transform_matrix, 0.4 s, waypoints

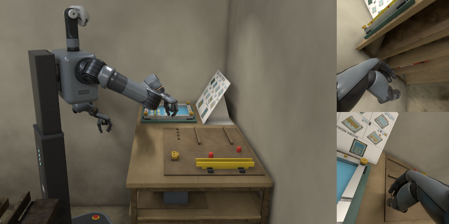R 566 -119 969, 4 -2 -100, 58 -81 4, 12, tips 17 33 123, 25 61 125, 6 61 125, -13 40 67. L 289 262 787, 1 0 -100, -100 0 -1, 30, tips 17 -24 124, 26 -70 125, 6 -70 125, -13 -41 66. Base. Camera -429 -1719 1597, 49 81 -31, 86 -52 1
right matrix: 0.813 0.581 0.040 0.566 0.582 -0.813 -0.021 -0.119 0.020 0.040 -0.999 0.969; gripper: 0.012; thumb: 0.017 0.033 0.123; index: 0.025 0.061 0.125; middle: 0.006 0.061 0.125; ring: -0.013 0.040 0.067
left matrix: -0.001 -1.000 0.005 0.289 -1.000 0.001 -0.002 0.262 0.002 -0.005 -1.000 0.787; gripper: 0.030; thumb: 0.017 -0.024 0.124; index: 0.026 -0.070 0.125; middle: 0.006 -0.070 0.125; ring: -0.013 -0.041 0.066
base: 0.000 0.000 0.000

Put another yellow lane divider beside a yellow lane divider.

right matrix: 0.952 0.305 0.017 0.550 0.305 -0.952 -0.029 -0.266 0.008 0.033 -0.999 0.969; index: 0.024 0.061 0.125; ring: -0.013 0.040 0.066
left matrix: -0.001 -1.000 0.005 0.289 -1.000 0.001 -0.001 0.262 0.001 -0.005 -1.000 0.788; middle: 0.006 -0.070 0.124
